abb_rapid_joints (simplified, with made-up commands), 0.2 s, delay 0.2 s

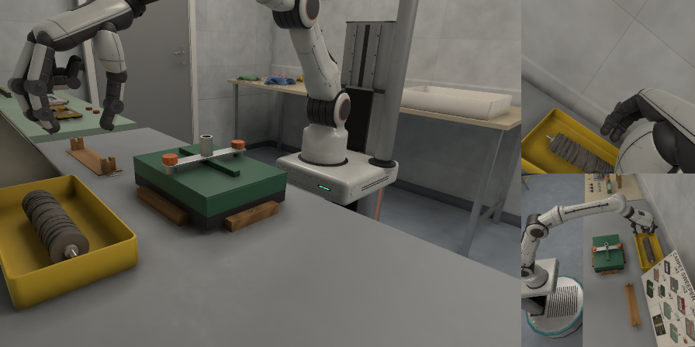R joints -7 32 58 -23 56 -2, 848 101 1021, 10 1 -99, 99 -3 10, 60, tips 22 26 177, 34 107 178, 9 107 178, -14 57 94, -30 55 84. Torso joints 362. Camera 1016 686 1145, -65 -67 -35, -73 68 4
MoveAbsJ [-7.5,32.3,57.9,-22.9,55.6,-2.0], v10, fine, tool0;
g_MoveTo 59.8;
Set_thumb [21.6,25.7,176.8];
Set_index [34.3,106.6,177.8];
Set_middle [9.4,106.9,178.3];
Set_ring [-14.3,56.8,94.2];
Set_little [-30.0,55.4,84.4];
Set_torso [361.6];

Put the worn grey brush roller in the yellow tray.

MoveAbsJ [-7.4,31.9,57.5,-23.2,57.4,-2.9], v10, fine, tool0;
Set_thumb [21.6,25.3,176.8];
Set_ring [-14.4,57.4,93.5];
Set_little [-29.7,55.3,84.3];
